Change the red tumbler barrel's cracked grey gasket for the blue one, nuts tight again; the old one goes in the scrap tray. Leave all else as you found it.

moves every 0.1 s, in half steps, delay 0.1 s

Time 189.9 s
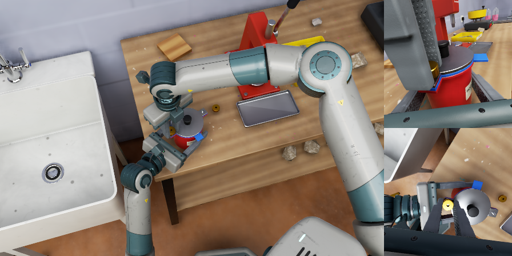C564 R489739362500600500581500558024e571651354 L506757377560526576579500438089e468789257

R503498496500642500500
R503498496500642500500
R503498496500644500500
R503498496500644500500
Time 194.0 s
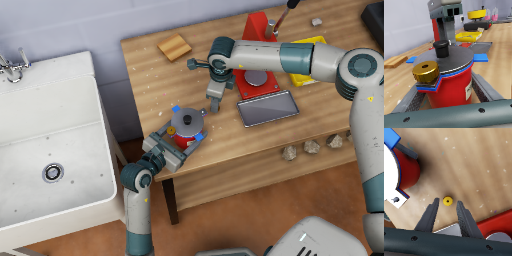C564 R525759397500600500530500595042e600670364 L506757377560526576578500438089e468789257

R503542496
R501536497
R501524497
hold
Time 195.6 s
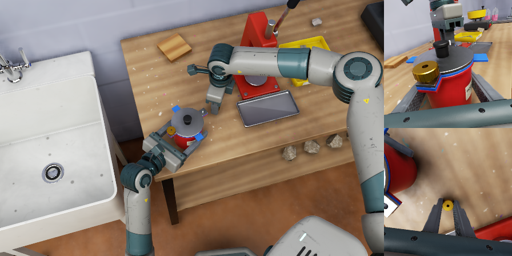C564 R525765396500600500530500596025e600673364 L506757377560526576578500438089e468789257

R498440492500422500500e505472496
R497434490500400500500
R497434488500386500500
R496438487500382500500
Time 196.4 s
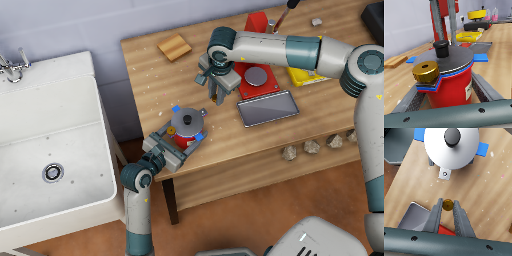C564 R523745394500600500429500570025e602665363 L506757377560526576578500438089e468789257

R491448482500380500500
R489448478500380500500
R482452473500378500500
R479460466502378499500
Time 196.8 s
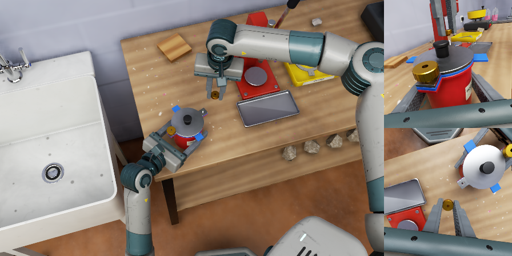C564 R522737391499600500400499506025e602663363 L506757377560526576578500438089e468789257

R470472457502378499500
R466482450500382500500
R465496452499396498500e470506499
R470508457499416498500
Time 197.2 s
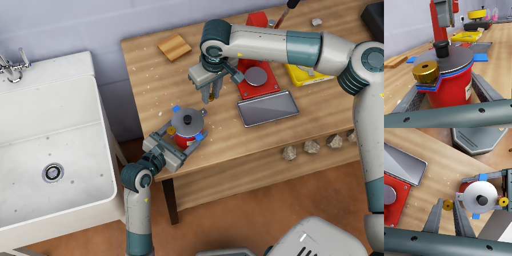C564 R517731385500600500421500439025e600662362 L506757377560526576578500438089e468789257

R481520471500448500500
R490526485500474500500
R499520494
hold
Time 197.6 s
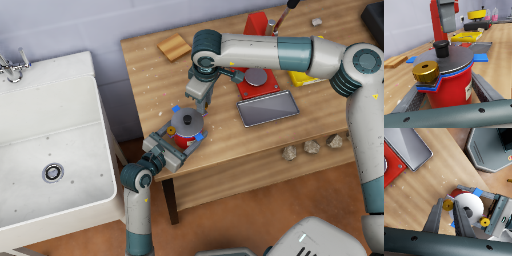C564 R513734380500600500449500414025e596664363 L506757377560526576578500438089e468789258

hold
hold
R501500497
R501502497
R501506497
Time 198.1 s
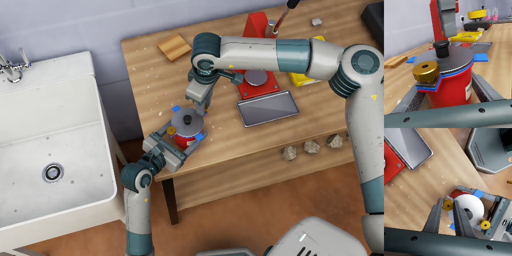C564 R513736379500600500450500413025e596665363 L506757377560526576578500438089e468789257

R501508497
R501510497
R502510499
R502510499
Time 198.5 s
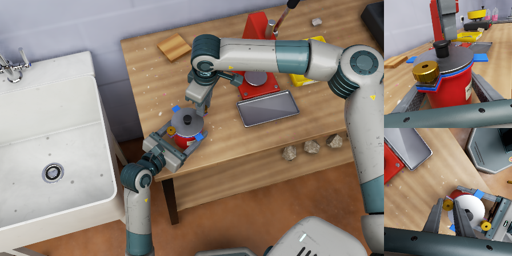C564 R513737379500600500450500413025e596666363 L506757377560526576578500438089e468789257

R502510499
hold
hold
hold
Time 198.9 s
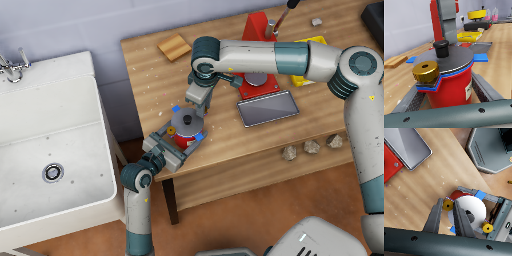C564 R513739379500600500450500413025e596667363 L506757377560526576578500438089e468789257

R501500497501546502500
R501500497501592502500
R501500497500626500500
R503500496500638500500e498482496
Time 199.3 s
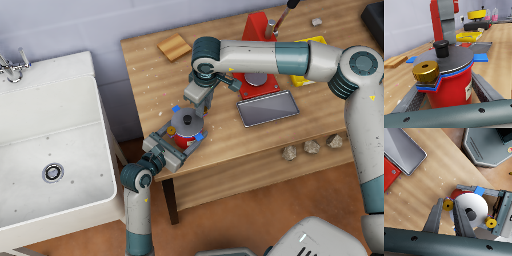C564 R513739379500600500432500426025e596667363 L506757377560526576578500438089e468789257

R503500496500642500500
R503500496500642500500
R502500499500642500500
R502500499500642500500
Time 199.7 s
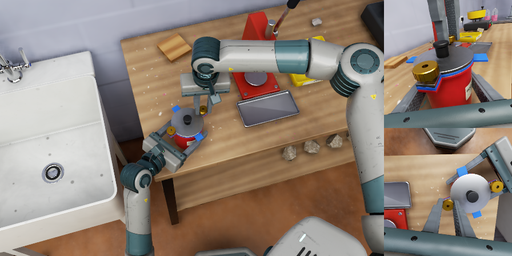C564 R513739379500600500400500499025e596663362 L506757377560526575578500438089e468789257

R504500498500642500500e493478495
R504500498500642500500
R504500498500642500500
R504500498500642500500
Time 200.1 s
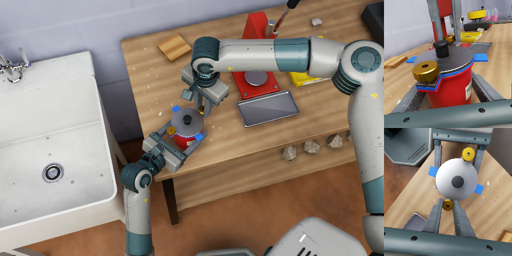C564 R513739379500600500432500574025e595659361 L506757377560526576578500438089e468790258

R504500498500642500500
R504500498500642500500e491472491
R503500496500642500500
R503500496500642500500
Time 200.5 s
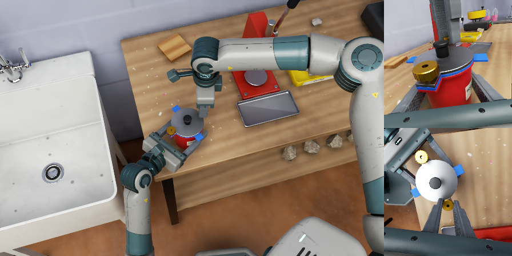C564 R513739379500600500509500600025e594655360 L506757377560526576578500438089e468790258

R503500496500642500500
R503500496500642500500
R503500496500642500500e484464486
R503500496500642500500
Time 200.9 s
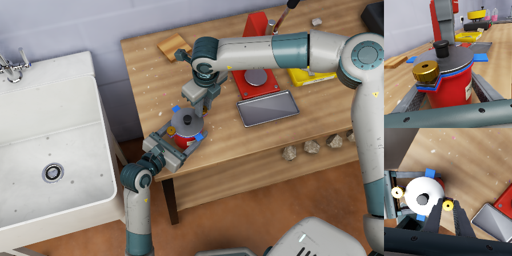C564 R513739379500600500580500560025e593650358 L506757377560526575578500438089e468790258

R503500496500642500500
R503500496500642500500
R503500496500642500500
R503500496500642500500
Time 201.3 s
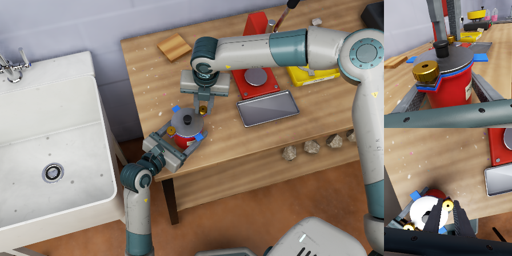C564 R513739379500600500598500480025e590643355 L506757377560526575578500438089e468789258

R503500496500642500500
R503500496500634500500
R503500496500596500500
hold
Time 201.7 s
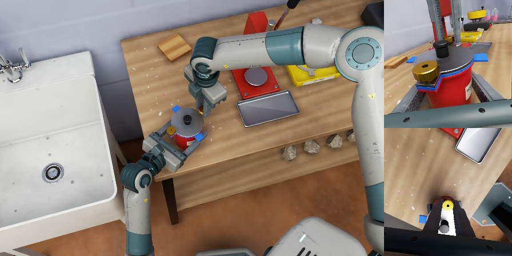C564 R513739379500600500552500414025e586637352 L506757377560526575578500438089e468789257

R501500497500518500500
hold
hold
hold
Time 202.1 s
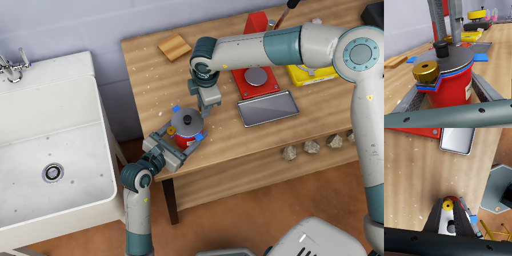C564 R513739379500600500531500405025e585635351 L506757377560526575578500438089e468789257

R501500497500498500512
hold
hold
hold
